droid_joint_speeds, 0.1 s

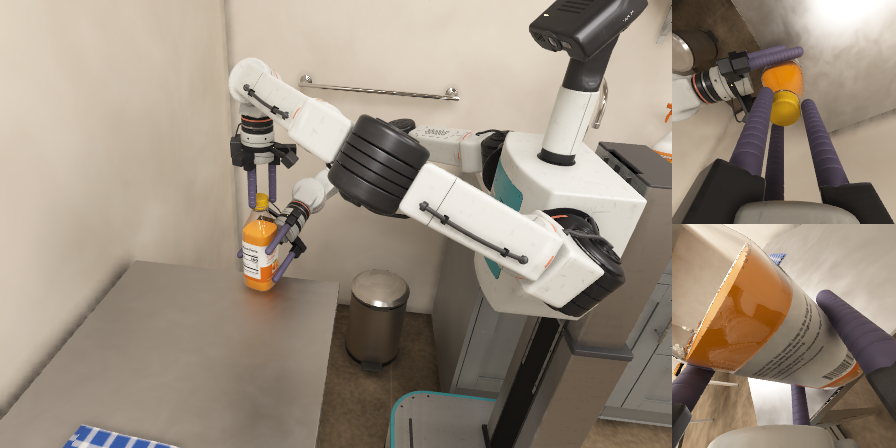R joints 74 52 89 107 139 18 -76, 634 4 80, 31 91 -28, 95 -32 0, 100. L joints 119 13 73 74 85 108 4, 641 -16 235, 0 0 -100, 30 96 0, 40. Torso joints 691. Camera 416 835 697, 5 -86 -51, -99 -10 6

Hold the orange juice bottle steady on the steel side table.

[0.00, 0.00, 0.00, 0.00, 0.00, 0.00, 0.00, 0.19, 0.01, 0.00, -0.02, 0.00, 0.03, -0.02, -1.52, 0.73, 0.000]
